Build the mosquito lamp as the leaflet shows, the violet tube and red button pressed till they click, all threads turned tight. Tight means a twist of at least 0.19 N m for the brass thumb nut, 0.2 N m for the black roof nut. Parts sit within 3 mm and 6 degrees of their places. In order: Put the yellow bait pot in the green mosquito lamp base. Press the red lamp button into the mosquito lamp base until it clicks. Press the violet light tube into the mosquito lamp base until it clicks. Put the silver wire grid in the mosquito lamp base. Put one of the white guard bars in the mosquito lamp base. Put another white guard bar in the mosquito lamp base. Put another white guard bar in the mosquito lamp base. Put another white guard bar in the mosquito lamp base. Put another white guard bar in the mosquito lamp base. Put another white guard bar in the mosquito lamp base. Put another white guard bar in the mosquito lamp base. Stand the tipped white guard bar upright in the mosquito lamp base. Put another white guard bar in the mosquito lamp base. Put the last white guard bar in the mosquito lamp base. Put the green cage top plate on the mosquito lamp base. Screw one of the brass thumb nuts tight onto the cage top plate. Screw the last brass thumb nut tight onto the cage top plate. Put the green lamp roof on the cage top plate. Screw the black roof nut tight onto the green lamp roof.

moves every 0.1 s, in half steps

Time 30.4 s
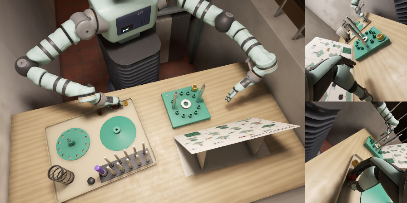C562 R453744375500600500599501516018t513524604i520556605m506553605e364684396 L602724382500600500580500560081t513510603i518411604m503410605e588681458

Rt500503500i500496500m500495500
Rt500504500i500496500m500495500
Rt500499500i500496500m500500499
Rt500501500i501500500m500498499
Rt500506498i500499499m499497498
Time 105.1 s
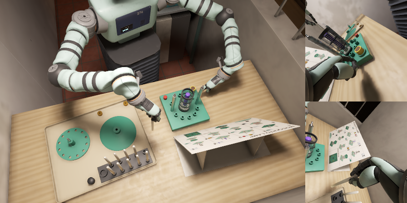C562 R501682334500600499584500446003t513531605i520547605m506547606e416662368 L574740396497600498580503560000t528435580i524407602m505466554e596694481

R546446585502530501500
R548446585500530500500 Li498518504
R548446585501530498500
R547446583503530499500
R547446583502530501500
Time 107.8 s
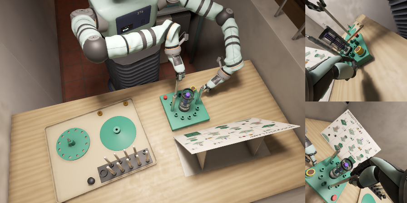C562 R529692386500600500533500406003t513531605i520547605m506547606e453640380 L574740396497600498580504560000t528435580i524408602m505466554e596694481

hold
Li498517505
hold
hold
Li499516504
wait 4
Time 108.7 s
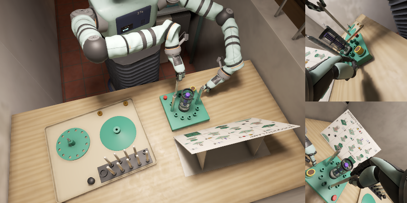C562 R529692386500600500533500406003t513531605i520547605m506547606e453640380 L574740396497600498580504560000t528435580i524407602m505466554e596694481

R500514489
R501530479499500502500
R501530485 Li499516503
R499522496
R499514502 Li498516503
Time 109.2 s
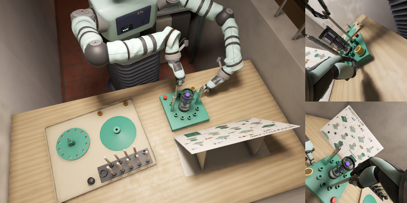C562 R530698383499600500533500406003t513531605i520547605m506547606e453644378 L574740396497600498580504560000t528435580i525407602m505466554e596694481

R497510501501500498500 Li498518504
R485506501500500489500
R471502502499498480500 Li498518504
R473502503496488482500
R482502502496472488500
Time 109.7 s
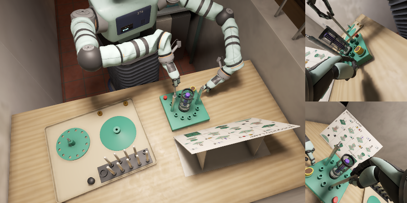C562 R526700384511599498537494407003t513531605i520547605m506547606e446646374 L574740396497600498580503560000t528435580i524408602m505466554e596694481

R491502501493438495500 Li498518504
R497502501489406500500
R499502502487392502500
R499502502487388502500
R501502503487386502500 Li499518504
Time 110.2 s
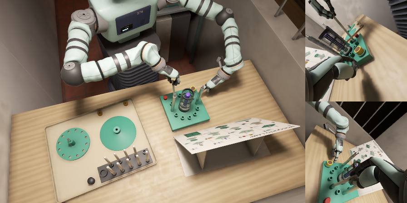C562 R524701385512599499593488466003t513531605i520547605m506547605e427661368 L574740396497600498580504560000t528435580i524408602m505466554e596694481

R506500506485394501500
R522496521480436514500
R536496536477488523500
R526498529484546514500
R505498510496590494500
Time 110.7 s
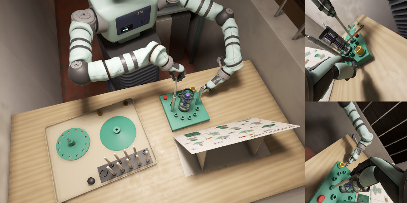C562 R529701389501599487600499501003t513531605i520547605m506547605e436657369 L574740396497600498580504560000t528435580i524408602m505466554e596693481

R493498502502608482500
R494498500504612478500
R496498499503612480500 Li498517504
R499498497504606482500
R503496491509576493500
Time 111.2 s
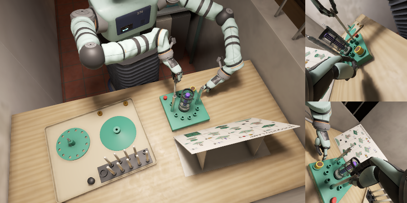C562 R527701389505599488559487420003t513531605i520547605m506547605e451643378 L574740396497600498580504560000t528435580i524408602m505466554e596694481

R506496483515542501500
R508498477517520506500
R508498477514506507500
R505498487509500505500
hold
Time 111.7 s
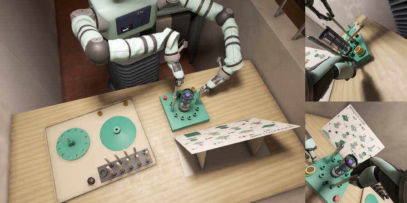C562 R529701385499600499533500406003t513531605i520547605m506547605e454642379 L574740396497600498580504560000t528435580i524408602m505466554e596694481

hold
Li499517505
hold
hold
Li499516504
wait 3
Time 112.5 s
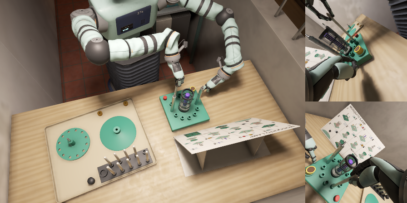C562 R529701385499600499533500406003t513531605i520547605m506547605e454642379 L574740396497600498580504560000t528435580i524407602m505466554e596694481

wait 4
Li498516503
hold
R500502500t499509498i500497499m499496499
R500510500t500512496i499495498m499495498 Li498518504
R500514500
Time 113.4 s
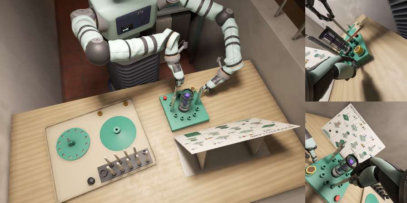C562 R529702385499600500533500406002t512532605i520547605m505547606e454642379 L574740396497600498580503560000t528435580i524407601m505466554e596694481

R500512500m500494497
R499506502t500509497
R499502502
hold
Li499518504
Li499519504
R500498500
hold
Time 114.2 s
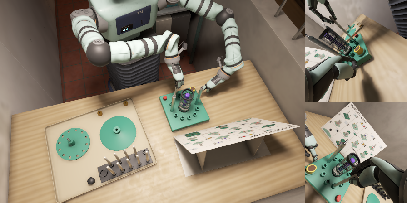C562 R529705385499600499533500406002t513533605i520547605m506546606e455644379 L574740396497600498580504560000t528435580i524408602m505466554e596694481

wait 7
Li498519504
hold
Li498519505
hold
Li498518504
hold
Li498517504
hold
hold
hold
Li498517504
hold
Li499516504
Li499516503
hold
hold
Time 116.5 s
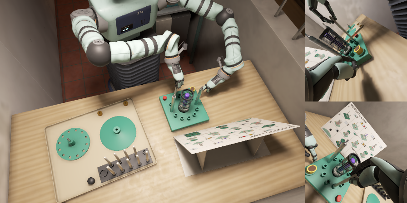C562 R529705385499600499533500406002t513533605i520547605m506546606e455644379 L574740396497600498580504560000t528435580i524408602m505466554e596694481

Rm499495498
R500498500500502500500t500504499i500498499m500498499
R500498500500504500500t500499500i500501500m501500500
Rt500499500m500501500
R499498502501504498500t500498500i500502500m500502500
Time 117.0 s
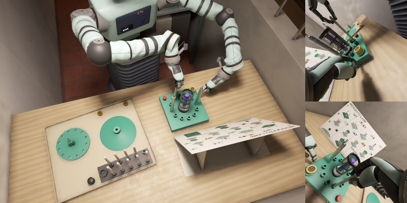C562 R529704385499600499531500405005t513531605i520549605m506547606e455643379 L574740396497600498580504560000t528435580i524408602m505466554e596694481

Rt500498500i500502500m500503500 Li499516504
Rt500496500i500504500m500505500
Rt500491500i500509500m500510500
Ri500507500m500508500
R500498500500498500500t500495500i500504500
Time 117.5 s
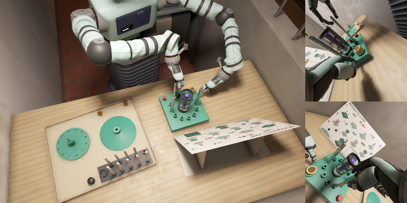C562 R530704385500600500531500405022t512522605i520557605m506557606e455643379 L574740396497600498580504560000t528435580i524408602m505466554e596694481

R500494500500496500500m500501499
R498486499500494500500
R498470499
R498454495500498500500e489488500
R492444480500494500500
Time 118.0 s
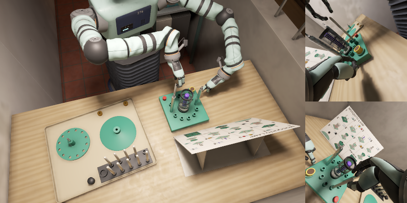C562 R529697384500600500534500406023t512522605i520557605m506557605e453641379 L574740396497600498580504560000t528435580i524407602m505466554e596693481

R482444462502490501500
R470466436502484501500
R461492414500478500500
R458508404500476500500
R456514403500476500500
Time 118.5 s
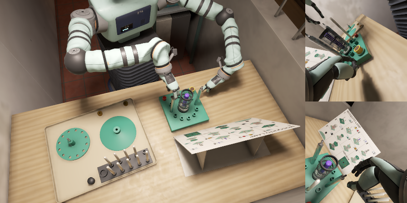C562 R520692363500600501551501414023t512522605i520557605m506557605e436646372 L574740396497600498580504560000t528435580i525408602m505466554e596693481

R456514403498476499500 Li498517504
R458514404498476499500
R458514406500474500500
R458516406500474500500
R458516404498476499500
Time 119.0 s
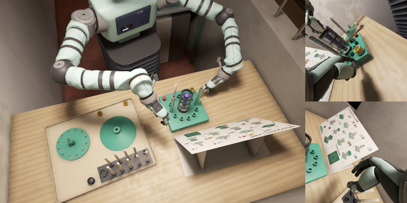C562 R508697336500600501570500429023t512522605i520557605m506557605e420658368 L574740396497600498580503560000t528435580i524407602m505466554e596693481

R460514405497476501500
R461514407499474502500 Li498517505
R461514414500476500500
R467510426498480499500
R475508440497484501500
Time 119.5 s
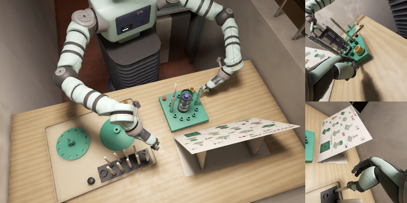C562 R498701312500600501583500445023t512522605i520557605m506557605e419666368 L574740396497600498580503560000t528435580i524407602m505466554e596693481

R481506457497488501500 Li498518504
R489502473498492499500
R494500487
R501498498
Li498517503
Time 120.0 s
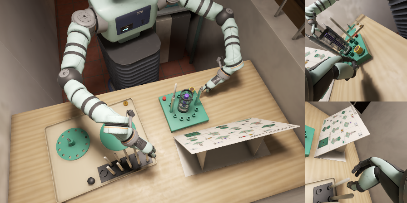C562 R495702306500600500586500449023t512522605i520557605m506557605e423668367 L574740396497600498580504560000t528435580i524408602m505466554e596693481

hold
Li498516503
Li498517503
hold
R503496503 Li499517504
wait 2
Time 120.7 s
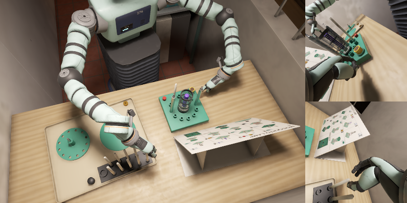C562 R495702307500600500586500449023t512522605i520557605m506557605e423668367 L574740396497600498580503560000t528435580i524407601m505466554e596693481

Li499518504
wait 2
R501518504
R501538504499498502500 Li499519505
R499538502
R501528503
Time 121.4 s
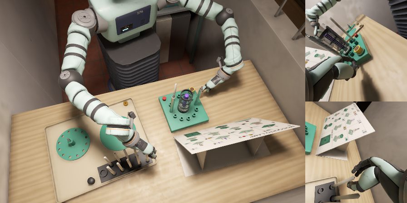C562 R495708307500600500586500450023t512522605i520557605m506557605e422671367 L574740396497600498580503560000t528435580i524408602m505466554e596693481

R501514503 Li499518504
hold
R501498503
hold
Li498518504
Rt500505499i500497500m500498500
Rt500507499i500495500m500496500
Rt500506500
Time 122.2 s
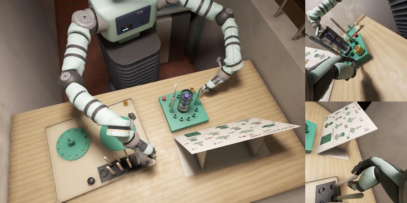C562 R495710307499600500586500450018t512525604i520555605m506555605e422672367 L574740396497600498580504560000t528435580i524408602m505466554e596693481

Rt500504500i500495500m500496500
Rt500503500i500495500m500496500
Rt500504500i500495500m500496500
Rt500504500i500495500m500496500
Rt500504500i499495500m500496500
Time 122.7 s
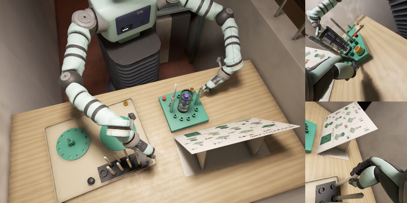C562 R495710307499600500586500450005t513531605i521548606m506550605e422672367 L574740396497600498580504560000t528435580i524408602m505466554e596693481

Rt500499500i499494500m500498500 Li498517503
Rt500503499i499499499m500499500
R501494503
R502472501t501506499i500499499m500498499
R501444503500502500500 Li498518504
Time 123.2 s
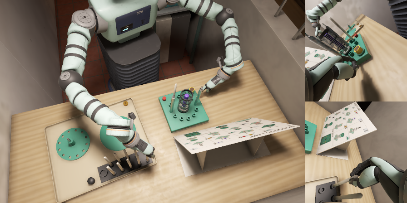C562 R495708307500600500586500450004t513531605i520546605m506549605e422671367 L574740396497600498580503560000t528435580i524408602m505466554e596693481

R504420508
R507404515500504500500
R516400527500508500500
R523404542500512500500 Li499518504
R526412556500516500500e504442508 Li501495499
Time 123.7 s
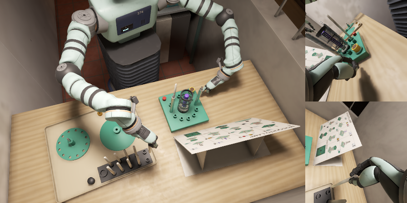C562 R499684312500600500583500444003t513532605i521546606m506549605e423659368 L575742396499600499580501560000t528435580i522425606m505466554e596694481

R530424570500520500500 Li501489498
R534440582500524500500 Li501489498
R541452587502524501500 Li501491498
R545460588502526501500 Li501493498
R546464591500528500500
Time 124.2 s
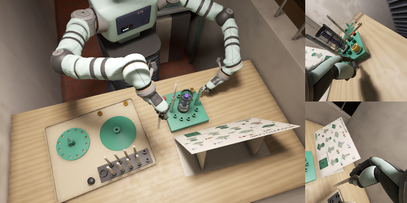C562 R509668334499600500569501427003t513532605i521546606m506549605e425645371 L575742397500600500580500560000t528435580i524410603m505466554e596693481

R545464593501526498500
R543464592501526498500
R541462592500528500500
R543462592502528501500
R544464590503526499500
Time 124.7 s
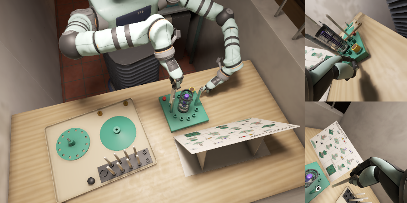C562 R522659359499600500547500412003t513532605i521546606m506549605e437630379 L575742397500600500580500560000t528435580i524408602m505466554e596693481

R544466590501526498500
R543472592500528500500
R543486592500528500500
R538516584500524500500
R532546571501520498500t499504498
